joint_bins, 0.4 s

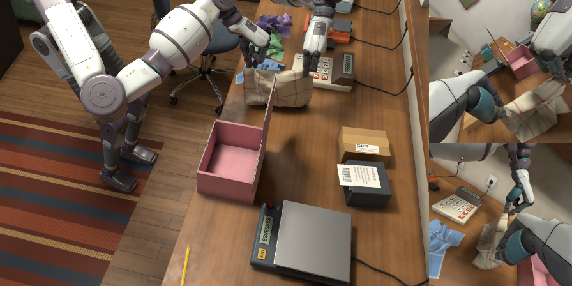R joints 74 31 -59 117 29 -94 59, 673 -9 942, -1 -1 -100, 100 10 -1, 0, tips 21 49 154, 25 66 155, 9 56 79. L joints 81 18 -41 71 72 -82 -43, 849 24 949, 0 0 -100, -23 97 0, 0, tips 20 -47 153, 25 -66 155, 9 -56 79. Torso joints 476. Base. Camera 1004 -1024 1743, -28 60 -75, 91 42 0

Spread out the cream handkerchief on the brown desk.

135 120 130 133 133 116 127 1 128 128 128 128 128 128 128 128 128 130 137 133 141 133 119 134 0 128 128 128 128 128 128 128 128 128 128 128 128 128
